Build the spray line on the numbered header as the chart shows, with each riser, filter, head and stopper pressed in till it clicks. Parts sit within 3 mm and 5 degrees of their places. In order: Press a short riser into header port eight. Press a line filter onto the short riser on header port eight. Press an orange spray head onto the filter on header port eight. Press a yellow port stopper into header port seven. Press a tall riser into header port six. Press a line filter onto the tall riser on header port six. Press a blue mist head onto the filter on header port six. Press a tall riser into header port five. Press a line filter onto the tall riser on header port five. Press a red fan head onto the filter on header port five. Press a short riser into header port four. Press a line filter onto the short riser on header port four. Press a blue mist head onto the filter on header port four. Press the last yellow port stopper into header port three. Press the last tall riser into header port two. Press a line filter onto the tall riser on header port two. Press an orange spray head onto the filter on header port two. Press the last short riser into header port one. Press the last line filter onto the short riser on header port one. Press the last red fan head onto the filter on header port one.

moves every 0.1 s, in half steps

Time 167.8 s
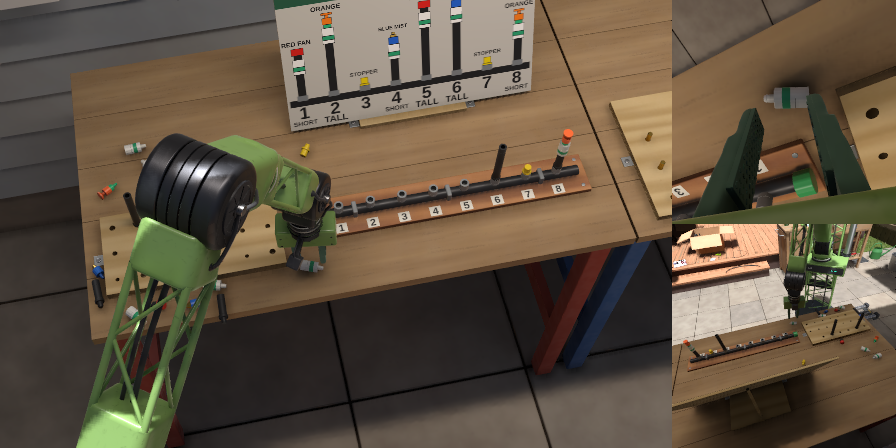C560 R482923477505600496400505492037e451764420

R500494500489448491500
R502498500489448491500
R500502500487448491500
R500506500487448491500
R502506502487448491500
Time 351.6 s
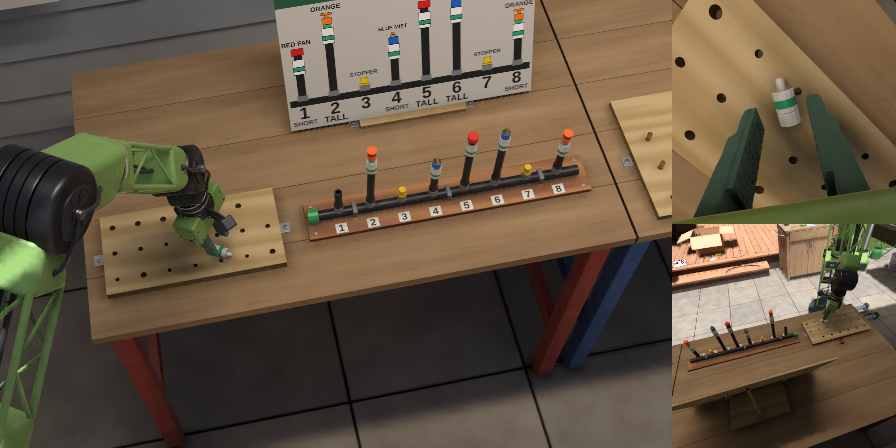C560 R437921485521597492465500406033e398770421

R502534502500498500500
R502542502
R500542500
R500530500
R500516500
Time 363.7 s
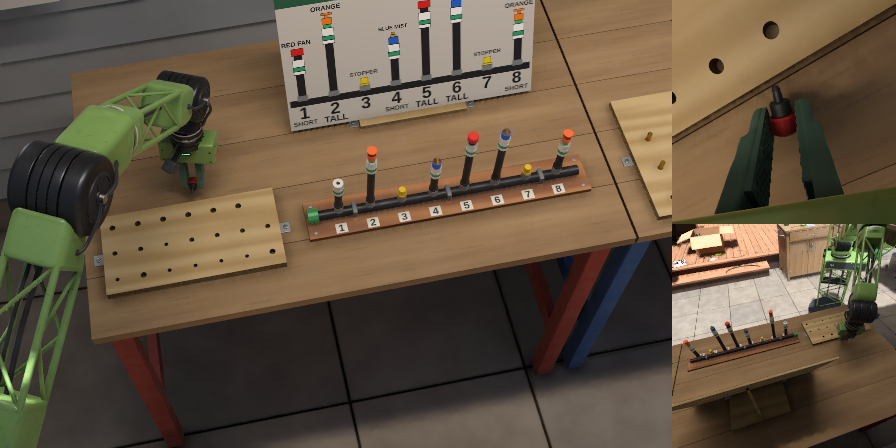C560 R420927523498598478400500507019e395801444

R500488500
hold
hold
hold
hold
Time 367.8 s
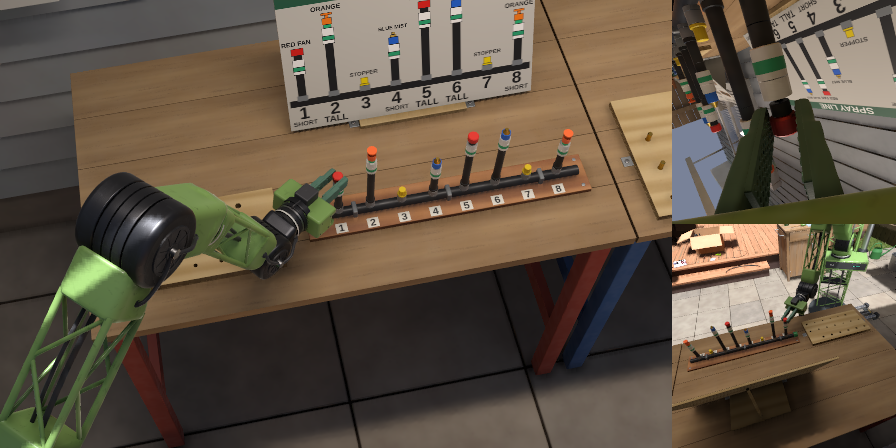C560 R498897513561521577421501562019e429783417

R502522500
R500502500500500500500
R500502502498500502500
hold
hold
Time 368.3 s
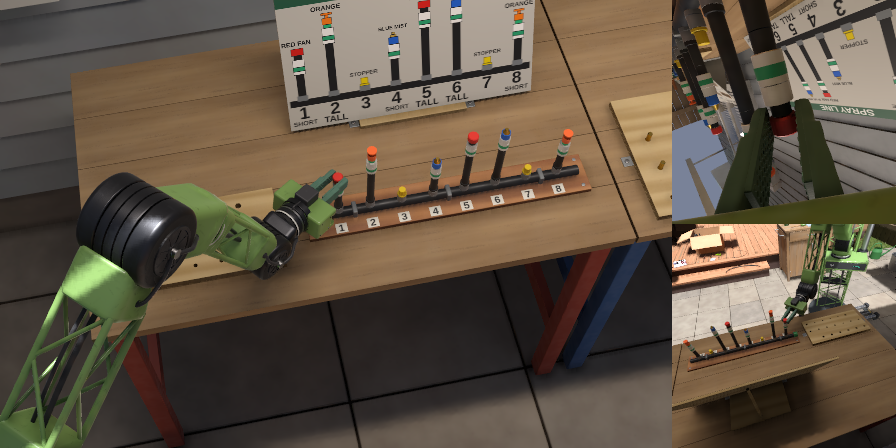C560 R498898513560521577421500562019e429783417

hold
hold
R500502500500500500517
hold
hold
hold
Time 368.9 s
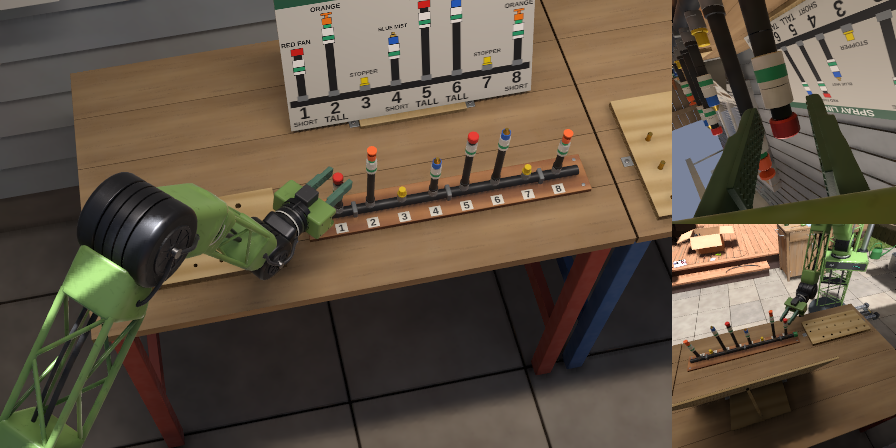C560 R498898513560521577421500562036e429783417

hold
R491496488
R479492473
R470486462
R468482458498500500540
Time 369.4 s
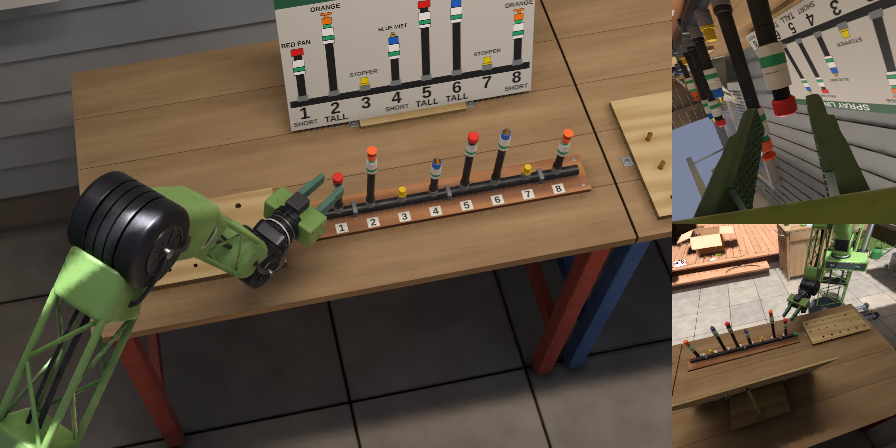C560 R493896506560522577421500562037e428780415

R463468452498500502540
R459446444500500500540
R459430440500500500540
R461420442500500500539
R465418448
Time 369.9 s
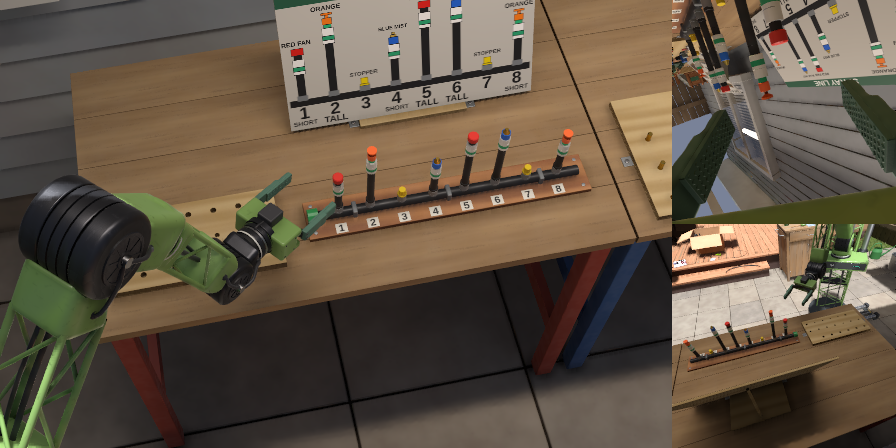C560 R484880492560522577421501562094e419762402

R472426455
R480442467
R485456475
R491476486
hold
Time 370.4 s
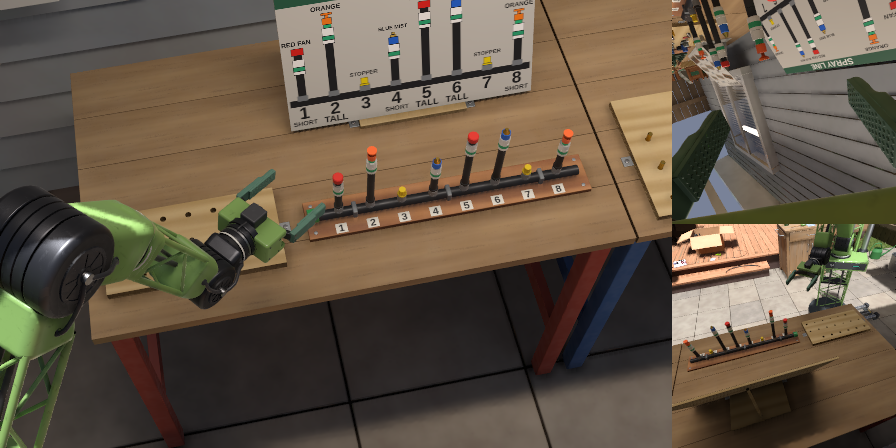C560 R478866483560522577421501562104e411749390

hold
R500502500
hold
R500500500
hold
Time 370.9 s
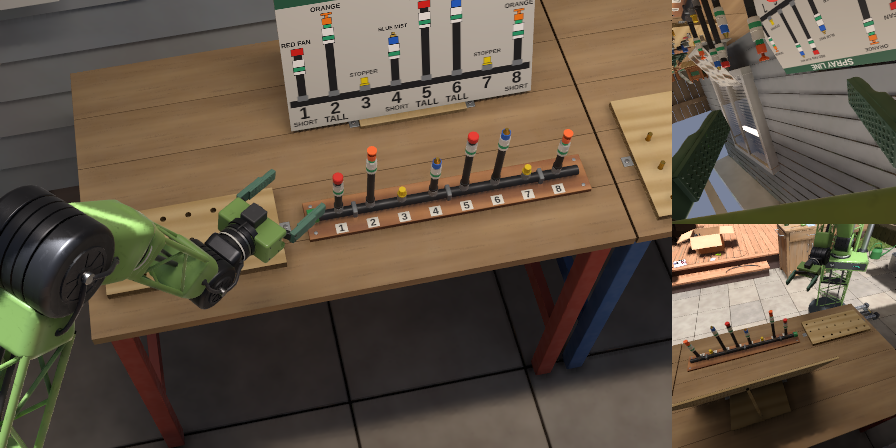C560 R478866483560522577421501562104e411749390

hold
hold
hold
hold
hold
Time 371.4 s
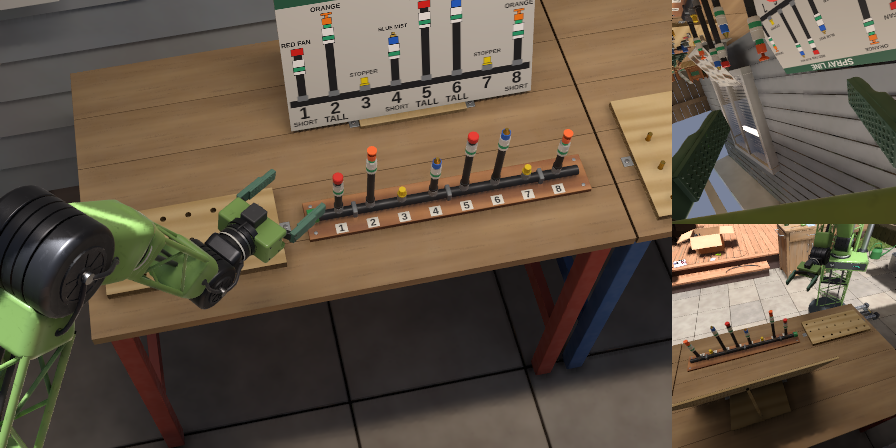C560 R478866483560522577421501562104e411749390

done
